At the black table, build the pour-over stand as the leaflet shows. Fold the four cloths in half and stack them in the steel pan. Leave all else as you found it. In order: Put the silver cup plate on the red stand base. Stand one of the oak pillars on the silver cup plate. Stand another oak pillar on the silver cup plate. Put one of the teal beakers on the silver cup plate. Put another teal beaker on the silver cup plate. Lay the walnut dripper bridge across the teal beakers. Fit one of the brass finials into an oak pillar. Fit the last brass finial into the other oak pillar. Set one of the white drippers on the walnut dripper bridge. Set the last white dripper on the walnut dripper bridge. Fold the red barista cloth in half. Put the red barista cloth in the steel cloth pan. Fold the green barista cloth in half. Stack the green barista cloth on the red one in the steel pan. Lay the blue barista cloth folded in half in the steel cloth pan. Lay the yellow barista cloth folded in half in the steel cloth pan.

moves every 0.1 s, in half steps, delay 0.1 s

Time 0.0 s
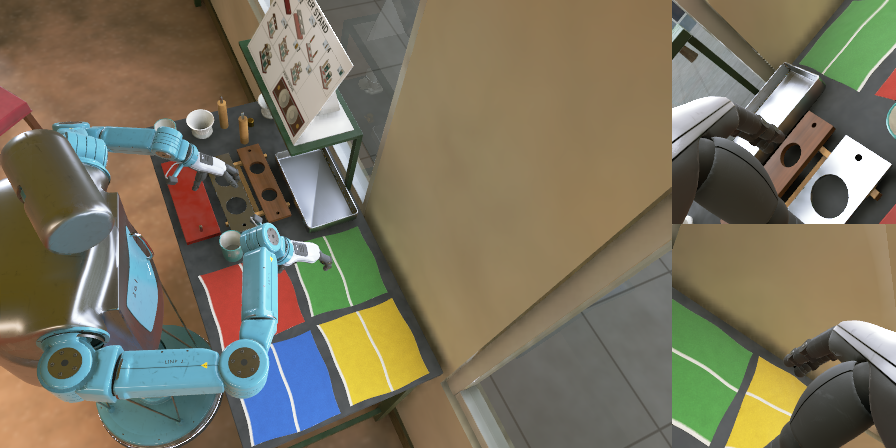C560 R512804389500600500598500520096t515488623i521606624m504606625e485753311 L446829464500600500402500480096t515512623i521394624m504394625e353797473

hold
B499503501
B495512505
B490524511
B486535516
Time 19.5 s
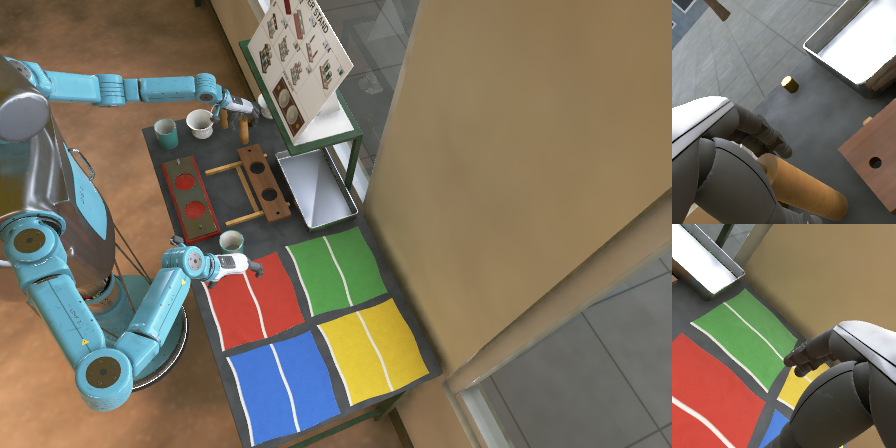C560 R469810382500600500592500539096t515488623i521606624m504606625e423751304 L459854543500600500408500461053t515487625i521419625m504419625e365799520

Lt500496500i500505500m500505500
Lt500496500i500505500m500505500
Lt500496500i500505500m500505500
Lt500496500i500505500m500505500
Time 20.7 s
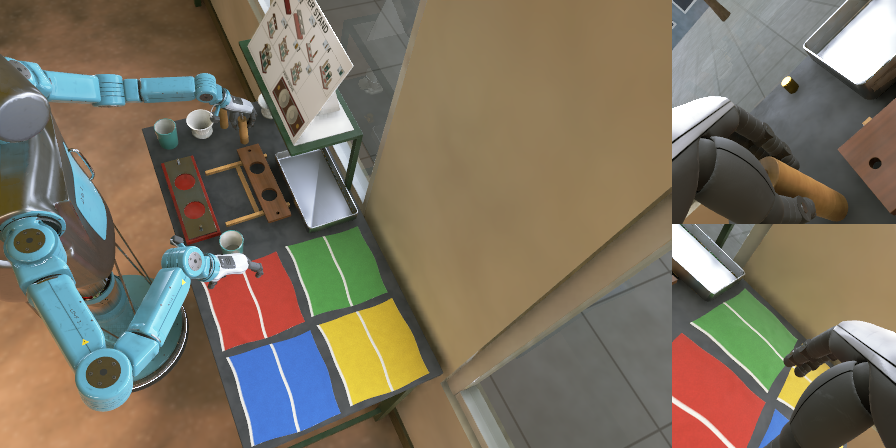C560 R469810382500600500592500539096t515488623i521606624m504606625e423751304 L459853543500600500408500461025t516475625i521435626m504435626e365799520

Lt503469488i499518493m500509496
Lt504460481i499525489m500514494
Lt503468487i499521492m501512495
Lt502474490i498518493m501510495
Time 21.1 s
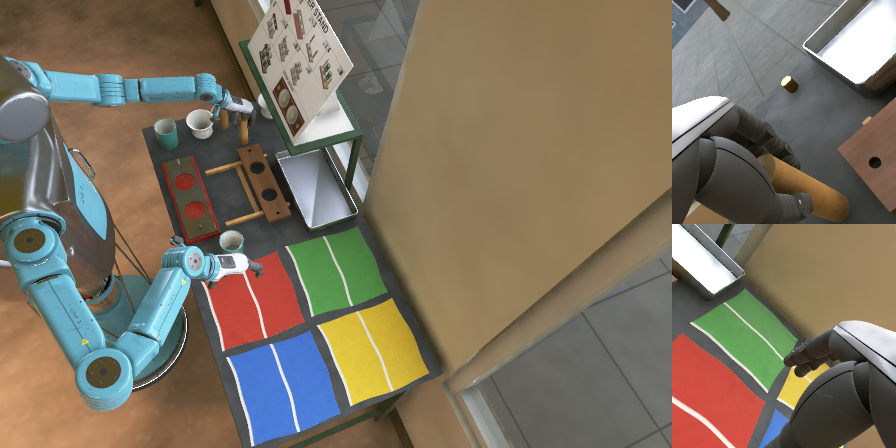C560 R469810382500600500592500539096t515488623i521606624m504606625e423751304 L459854543500600500408500461020t516470624i523437625m503435626e365799520

Lt502475491i496516494m501511495
hold
hold
hold
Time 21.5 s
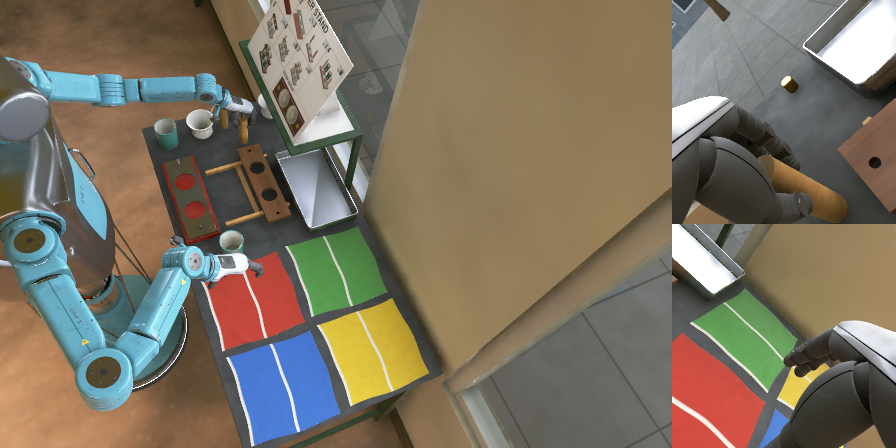C560 R469810382500600500592500539096t515488623i521606624m504606625e423751304 L459854543500600500408500461020t516471624i522436625m503434625e365799520

hold
L500482500
L500464500
L499446498
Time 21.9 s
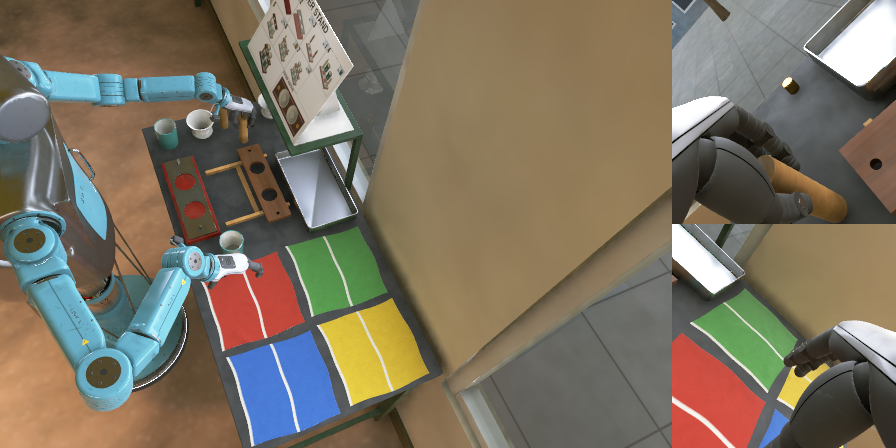C560 R469810382500600500592500539096t515488623i521606624m504606625e423751304 L459851543500600500408500461021t516471624i522437625m503434625e365799520

L497440490t503472489i499518493m502512495
L493444471t503469487i498521492m502513495e487494517
L487458447t504465484i498523490m502515494
L482478432t504464483i498524489m501515493
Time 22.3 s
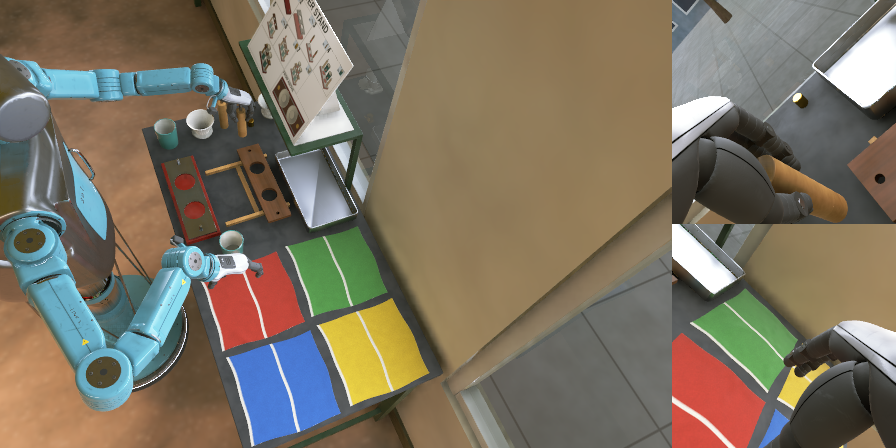C560 R469810382500600500592500539096t515488623i521606624m504606625e423752304 L458840539500600500408501461020t516471624i521437625m503434625e363797523

L482490424498500501500
L481498420
L481498420
L481498422
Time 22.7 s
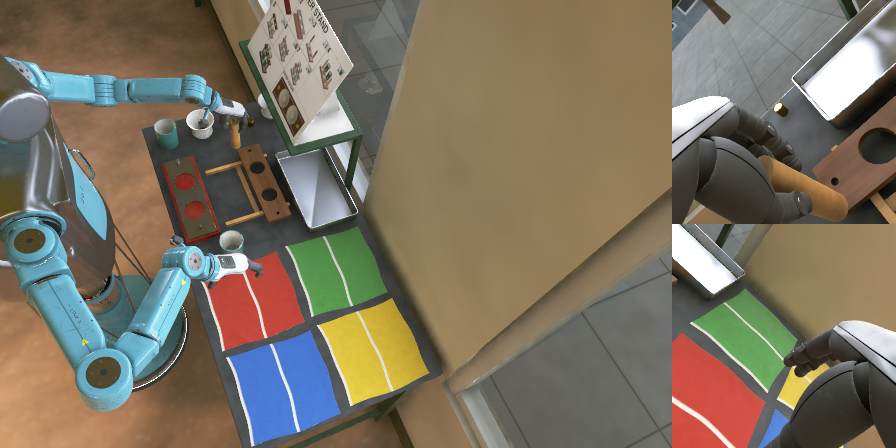C560 R469810382500600500592500539096t515488623i521606624m504606625e423752304 L453838523500600500408500461019t516470624i524438624m503434625e359801522

L481498420
L481498420
L481498422
L481498422m502517492
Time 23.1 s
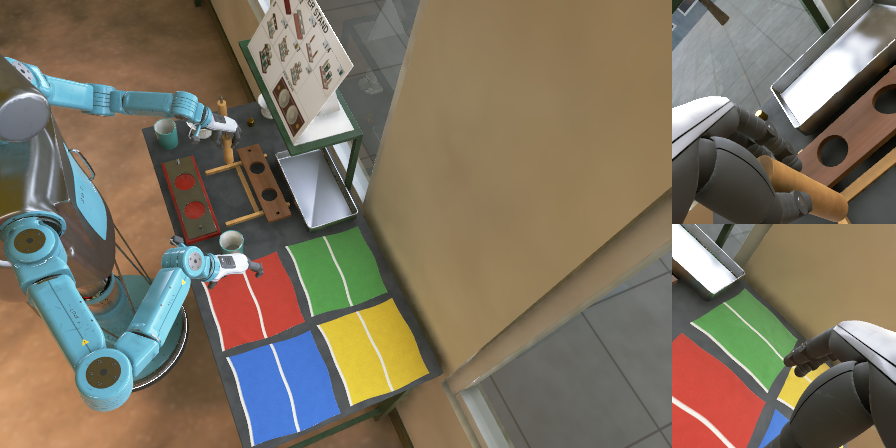C560 R469810382500600500592500539096t515488623i521606624m504606625e423752304 L449837507500600500408500461019t516470624i524438624m503434625e358806517

L479498423
L479498421
L481496422
L481496422
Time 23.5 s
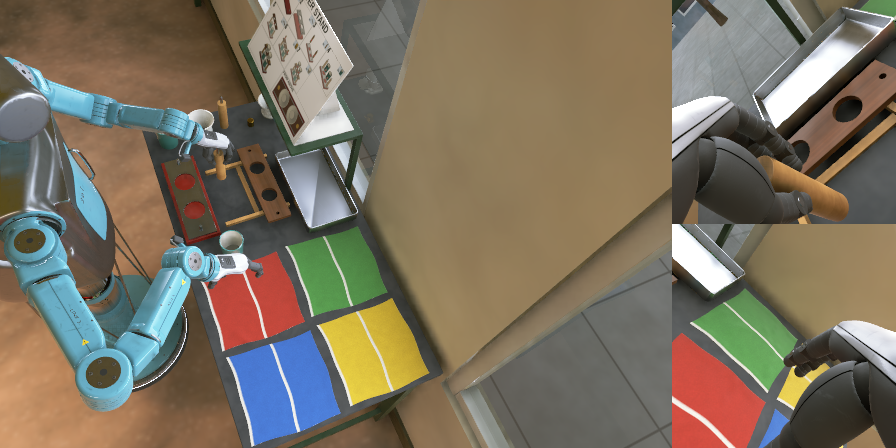C560 R469810382500600500592500539096t515488623i521606624m504606625e423752304 L444837488500600500408500461019t516470624i524438624m505434625e358811509

L481498420
L481498420
L481498422e511510463
L481498422e511508463
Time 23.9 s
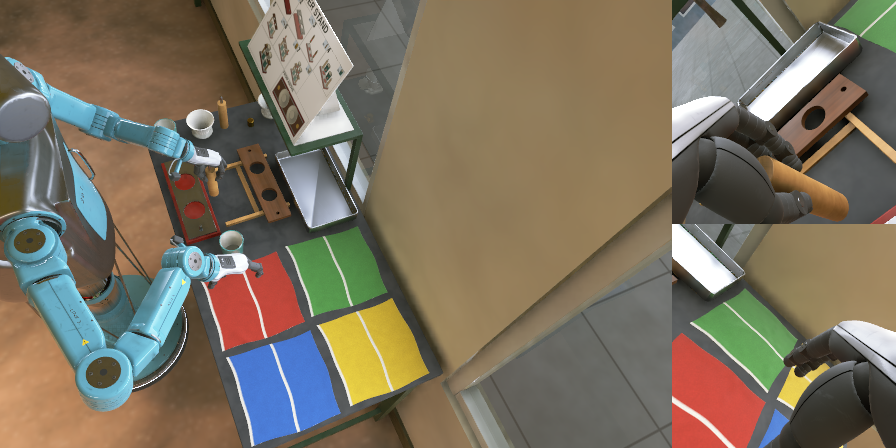C560 R469810382500600500592500539096t515488623i521606624m504606625e423752304 L441836474500600500408500461019t516470624i524438624m505434625e360813502

L481496422
L481498420
L481498422
L482500432t505465483
